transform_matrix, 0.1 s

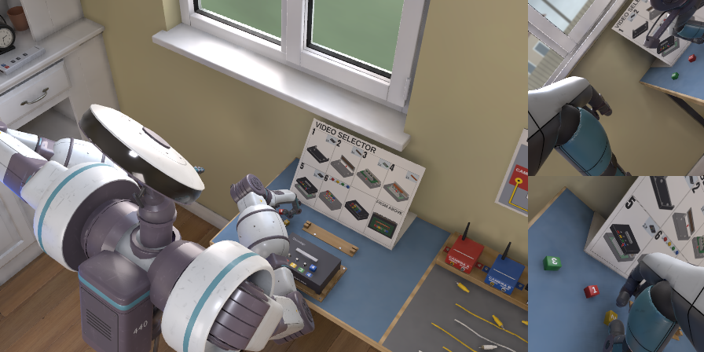R 676 106 18, 1 -27 -96, 95 -28 9, 11, tips 24 36 133, 26 81 135, 9 54 93. L 533 432 127, 43 18 -88, -89 27 -37, 81, tips 21 11 153, 21 -127 153, 9 -54 93. Base. Camera -398 -633 1549, 56 43 -71, 60 -80 -1
right matrix: 0.298 0.954 0.012 0.676 0.921 -0.284 -0.266 0.106 -0.250 0.090 -0.964 0.018; gripper: 0.011; thumb: 0.024 0.036 0.133; index: 0.026 0.081 0.135; middle: 0.009 0.054 0.093
left matrix: -0.174 -0.886 0.429 0.533 -0.944 0.274 0.182 0.432 -0.279 -0.373 -0.885 0.127; gripper: 0.081; thumb: 0.021 0.011 0.153; index: 0.021 -0.127 0.153; middle: 0.009 -0.054 0.093
base: 0.000 0.000 0.000

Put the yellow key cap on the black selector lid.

right matrix: 0.297 0.955 0.010 0.676 0.920 -0.283 -0.269 0.106 -0.254 0.089 -0.963 0.004; gripper: 0.013; thumb: 0.024 0.035 0.133; index: 0.026 0.082 0.135
left index: 0.021 -0.128 0.153
